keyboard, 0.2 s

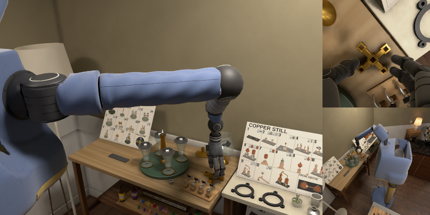R 235 836 1244, 0 100 0, 19 0 -98, 70, tips 0 -50 177, 15 43 178, -15 43 178. Base. Camera 891, -2 35 94, 100 6 0

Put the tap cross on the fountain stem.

> f2 x4 thumb 0 7 1 index 0 -2 0
